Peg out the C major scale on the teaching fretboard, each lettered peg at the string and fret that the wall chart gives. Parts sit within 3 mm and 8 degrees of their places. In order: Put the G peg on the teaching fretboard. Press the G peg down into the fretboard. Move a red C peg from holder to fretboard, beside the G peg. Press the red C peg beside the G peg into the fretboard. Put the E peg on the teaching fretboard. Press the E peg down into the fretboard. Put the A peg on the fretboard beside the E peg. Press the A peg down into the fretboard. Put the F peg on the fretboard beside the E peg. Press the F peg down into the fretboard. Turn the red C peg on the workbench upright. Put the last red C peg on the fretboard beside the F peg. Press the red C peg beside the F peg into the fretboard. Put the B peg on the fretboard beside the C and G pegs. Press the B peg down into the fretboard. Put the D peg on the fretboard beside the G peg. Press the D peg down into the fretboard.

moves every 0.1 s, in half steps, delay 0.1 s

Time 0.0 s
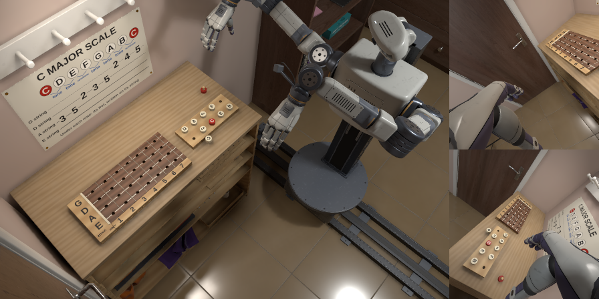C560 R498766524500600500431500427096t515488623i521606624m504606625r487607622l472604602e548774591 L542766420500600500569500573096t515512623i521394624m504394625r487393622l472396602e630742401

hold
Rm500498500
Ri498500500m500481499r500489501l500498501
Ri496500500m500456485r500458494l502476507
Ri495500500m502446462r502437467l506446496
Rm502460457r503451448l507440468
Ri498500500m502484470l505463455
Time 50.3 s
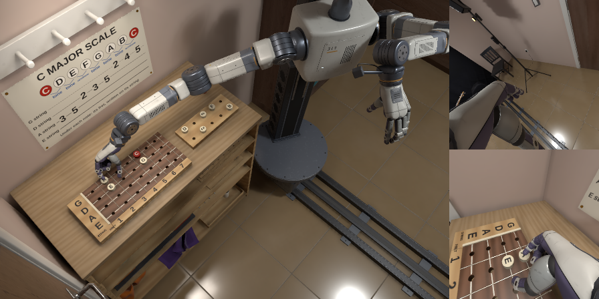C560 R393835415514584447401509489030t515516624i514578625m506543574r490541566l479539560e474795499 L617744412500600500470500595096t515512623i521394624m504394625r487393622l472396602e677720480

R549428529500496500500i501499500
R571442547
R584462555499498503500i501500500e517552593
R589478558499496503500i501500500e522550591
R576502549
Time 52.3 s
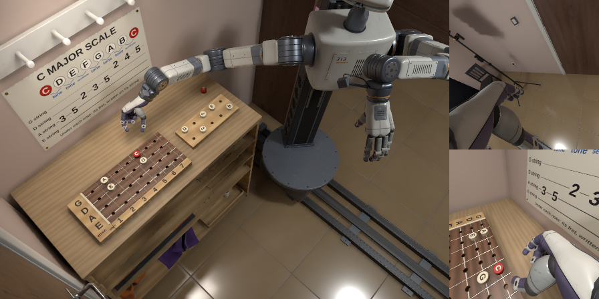C560 R414822463502584445401508509029t515516624i515577625m506543574r490541566l479539560e496809541 L601744397500600500494500600096t515512623i521394624m504394625r487393622l472396602e675720447

B533534430
B526531438
B521527448
B515521462
B509514476
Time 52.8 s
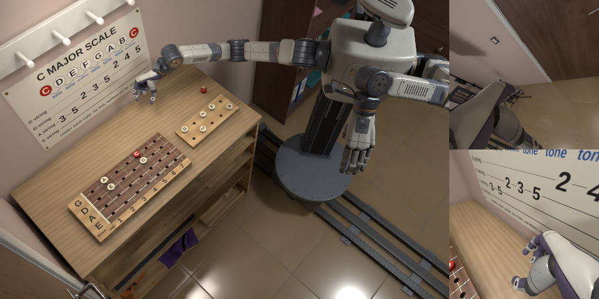C560 R421821498489584446406508532029t515516624i515577625m506543574r490541566l479539560e518809554 L586744389500600500518500598096t515512623i521394624m504394625r487393622l472396602e671720420

hold
hold
hold
hold
hold
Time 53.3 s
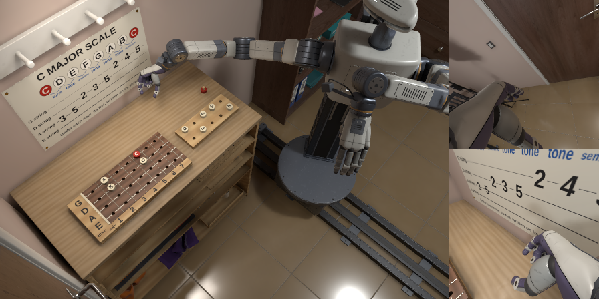C560 R423822504486584447407508536029t515516624i515577625m506543574r490541566l479539560e523809556 L584744388500600500522500597096t515512623i521394624m504394625r487393622l472396602e670720416

hold
hold
hold
R504502501
R530504500500498500500
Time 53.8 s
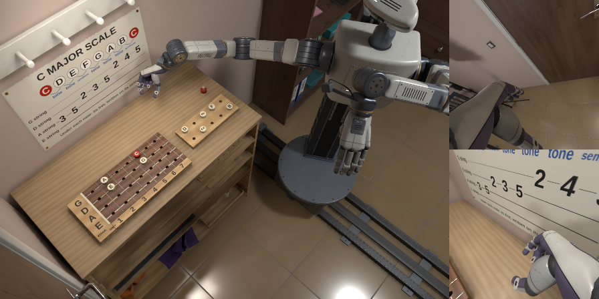C560 R423822504486584447407508536029t515516624i515577625m506543574r490541566l479539560e523809556 L584744388500600500522500597096t515512623i521394624m504394625r487393622l472396602e670720416

R561508501501496501500
R588512502500496503500
R603514502502494504500e575536539
R609514502500492503500e583532540
R615516502501492501500e589530536
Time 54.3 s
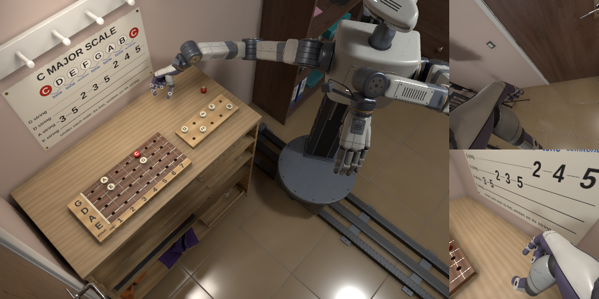C560 R439824504486584447406505533029t515516624i515577625m506543574r490541566l479539560e535816562 L584744388500600500522500597096t515512623i521394624m504394625r487393622l472396602e670720416

R615516502500492503500e592528530
R615516499500492503500e596524528
R616518500500492503500
R613518500501492501500
R602522501501494501500
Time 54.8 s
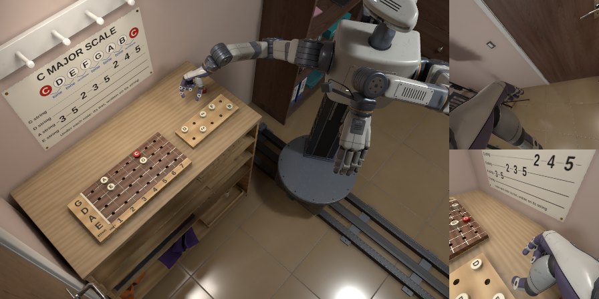C560 R469828505486584447404502528029t515516624i515577625m506543574r490541566l479539560e559823570 L584744388500600500522500597096t515512623i521394624m504394625r487393622l472396602e670720416

R586526500501494501500
R559534500
R534538501500496500500
R513526501
R503512500
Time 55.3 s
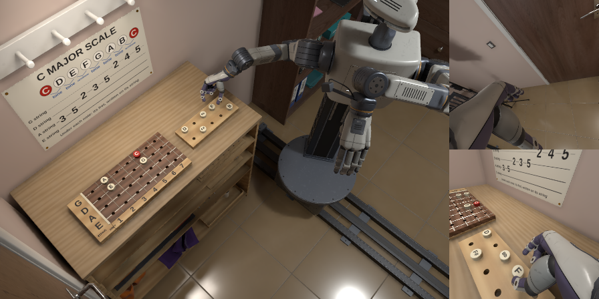C560 R488835505487584447403500524029t515516624i515577625m506543574r490541566l479539560e581826570 L584744388500600500522500597096t515512623i521394624m504394625r487393622l472396602e670720416

hold
hold
R500508497499500501500t500505500i500496500
R500518494
R498524493t500505500i500496500
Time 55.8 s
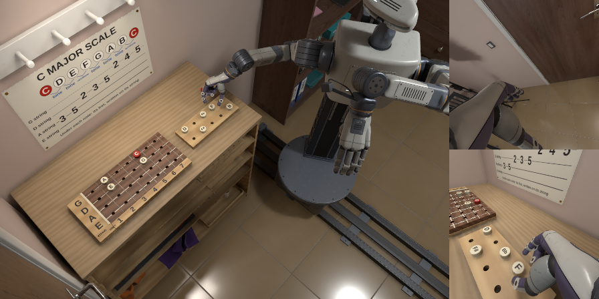C560 R489837505487584447403500523028t515517624i515577625m506543574r490541566l479539560e583827570 L584744388500600500522500597096t515512623i521394624m504394625r487393622l472396602e670720416

R498520493t500504500i500496500
R498514496t500504500i500496500
R499508499t500504500i500496500
Rt500504500i500496500
Rt500504500i500496500
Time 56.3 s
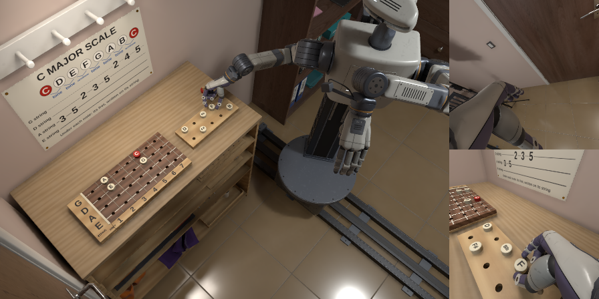C560 R488841503487584447403500523018t515524624i515570625m506543574r490541566l479539560e584829567 L584744388500600500522500597096t515512623i521394624m504394625r487393622l472396602e670720416

Rt500504500i500496500
R500496500t500500499i500496500
R500478500t500501500i499500500
R497456497t500505499i500496499l500500499e471484517
R485438487t501511498i501492498m500500497r500500497l501500498
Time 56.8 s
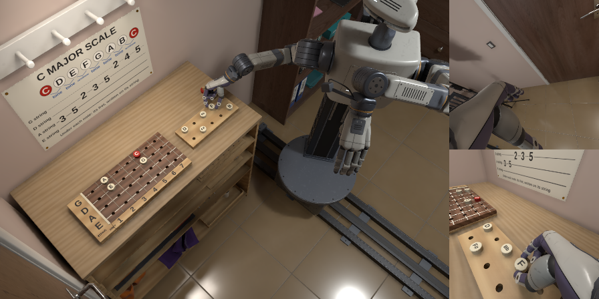C560 R488840503487584447403500523014t515526624i515567626m506543574r490541566l479539560e584829568 L584744388500600500522500597096t515512623i521394624m504394625r487393622l472396602e670720416

R467432468t501512497i502489497l501500497
R442450442m500500497r500500497
R421472420i501488497m500500497r500500497l501500497
R411490408t501511497m500500497r500500497e366498448
R408496405i501489497m500500497r500500497l501500498e373490441
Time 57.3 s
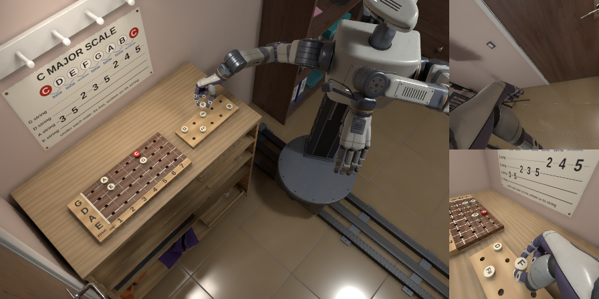C560 R478827492487584447403500523011t515528624i515566625m506544570r490540562l479539556e559827566 L584744388500600500522500597096t515512623i521394624m504394625r487393622l472396602e670720416

R409498406m500500497r500500497l500500498e385484436
R411500408e396480433
R411500408m500500497r500501498l500501498e403474431
R411500408e410468429
R409500406e416460426
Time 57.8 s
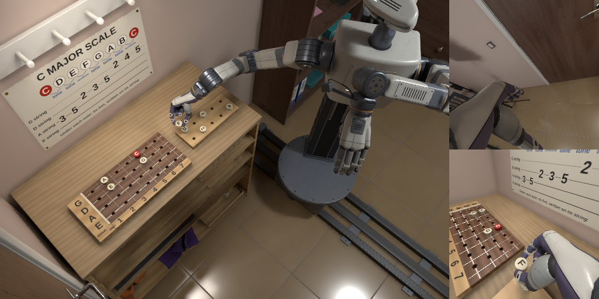C560 R454826468488584447403500523011t515528624i515566625m507544565r491540558l479539553e529822549 L584744388500600500522500597096t515512623i521394624m504394625r487393622l472396602e670720416

R411500408t500511497m500501498r499501499l500501499e423452424
R411500405
R414502408
R420502416r500501499l500501499
R430502428
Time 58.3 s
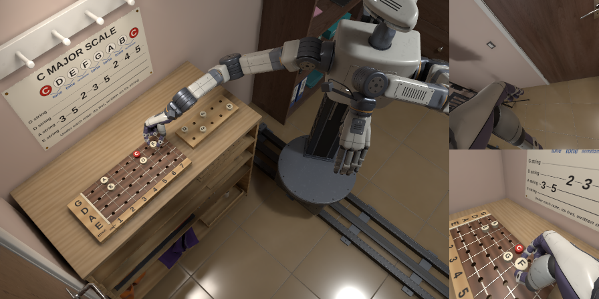C560 R431826444487584447403500523012t515528624i515566625m507545563r490542557l479541552e509809528 L584744388500600500522500597096t515512623i521394624m504394625r487393622l472396602e670720416

R436502434e468456422
R441502438e476464416
R443502440
R445506439
R449518437
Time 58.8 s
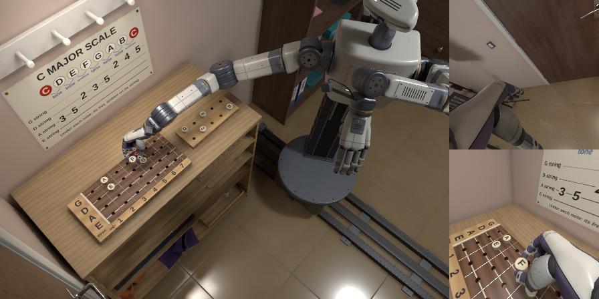C560 R413826428487584447403500524012t515528624i515566625m507545562r490542556l478542551e501799507 L584744388500600500522500597096t515512623i521394624m504394625r487393622l472396602e670719416

R456528441
R474536457
R492538476
R501526490
R503510494
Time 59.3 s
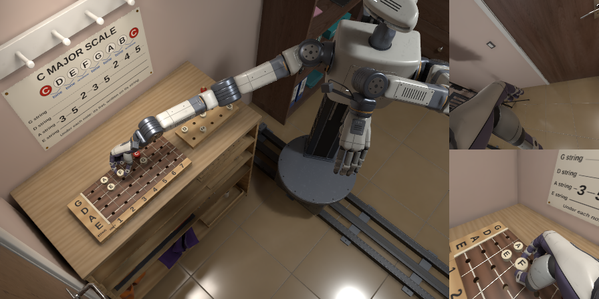C560 R404833417487584447403500524012t515528624i515566625m507545562r490542556l478542551e503794484 L584744388500600500522500597096t515512623i521394624m504394625r487393622l472396602e670720416

hold
hold
hold
hold
hold
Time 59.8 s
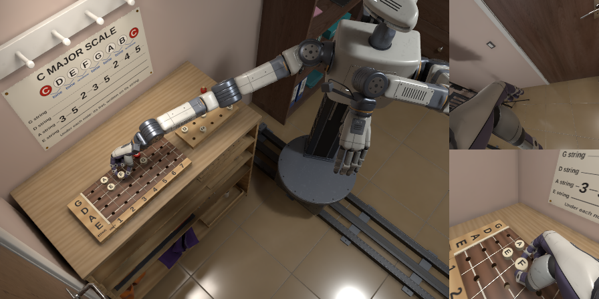C560 R404834417487584447403500523012t515528624i515566625m507545562r490542556l478542551e504795483 L584744388500600500522500597096t515512623i521394624m504394625r487393622l472396602e670720416

hold
R500500497
hold
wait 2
R499502504t501513497i503486496
R499504507r500501500
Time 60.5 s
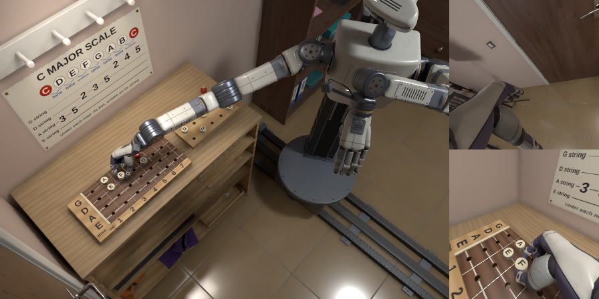C560 R404834416487584447403500523012t515528624i515566625m507545562r490542556l478542551e504794483 L584744388500600500522500597096t515512623i521394624m504394625r487393622l472396602e670720416

R500506506i502486496
R501510501t501514496
R500512500
R500514500
R500516500
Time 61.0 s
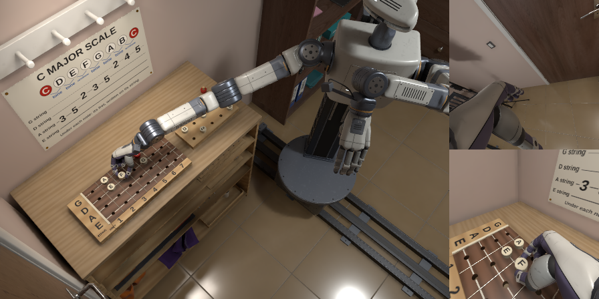C560 R404836417487584447403500523012t515528624i515566625m507545562r490543556l478542551e504795483 L584744388500600500522500597096t515512623i521394624m504394625r487393622l472396602e670720416

R500518500
R500516500
hold
hold
hold
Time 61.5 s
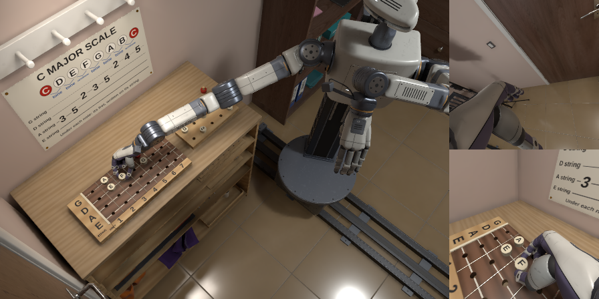C560 R404838417487583447403500523011t515529624i515566625m507545562r490543556l478542551e504796483 L584744388500600500522500597096t515512623i521394624m504394625r487393622l472396602e670720416

R500504500t500507498i501493498
Rt500501500i500499500
Rt500498500i500502500
R500498500t500496500i500504500
R500478500t500489500i500510500m500499503r500499502l500499501
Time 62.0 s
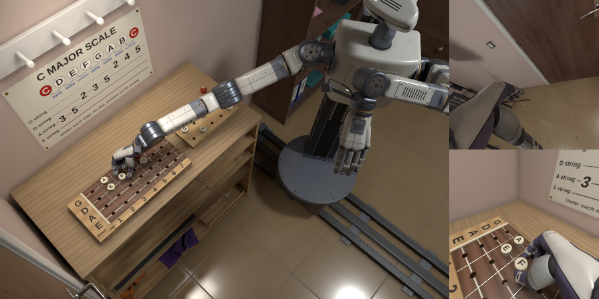C560 R404838417487584447403500523014t515527624i515567625m507545562r490543556l478542551e504796483 L584744388500600500522500597096t515512623i521394624m504394625r487393622l472396602e670720416

R501458499i500510500m500499507r500500504l501497503
R513460498500500494500i500506500m500499508r500499504l500498505
R525478499498500487500m500500506
R530496497497498486500m500500505r500497504l500500502
R528506496497498486500r500498504l501500502
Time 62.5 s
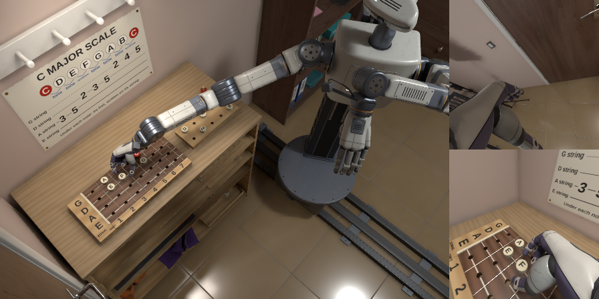C560 R407832417490584446403504524029t515516624i515577625m507543571r490542560l478539555e503796486 L584744388500600500522500597096t515512623i521394624m504394625r487393622l472396602e670720416

R518510498r500499505
R507512498r500500502l500500502
R503514500r500500502l500500502
R503516500
R501522501
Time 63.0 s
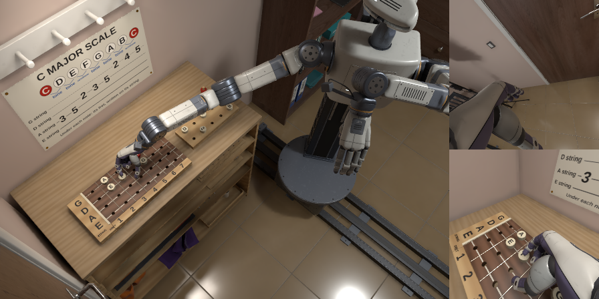C560 R411834416496583445403510523029t515516624i515577625m507543574r490540566l478539558e503798488 L584744388500600500522500597096t515512623i521394624m504394625r487393622l472396602e670720416

R501528499l500500501
R500532497
R501530496i499501500
R503528497
Ri498502501
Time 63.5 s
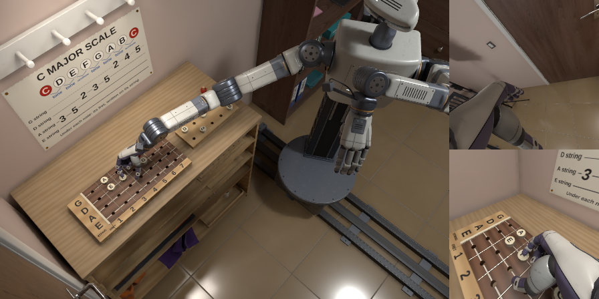C560 R411836417494583444403509523029t515516624i516576625m507543574r490540566l478539560e504799488 L585743389500600500522500597096t515512623i521394624m504394625r487393622l472396602e670719416

hold
Ri497502501
R503522497
R503494500504500493500i497503500
R505464507507496493500i497503500
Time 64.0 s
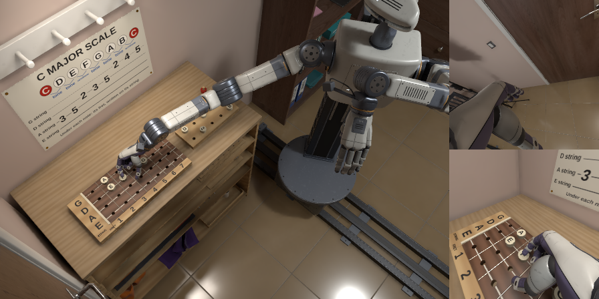C560 R411836417494583445403508523029t515516624i516577626m507543574r490540566l478539560e504799488 L585743389500600500522500597096t515512623i521394624m504394625r487393622l472396602e670720416

R522450539517490494500
R544454576528482496500i501499500e479488597
R561476596534478496500
R564492596534478496500e492490609
R565504595535476497500i501499500e510518590
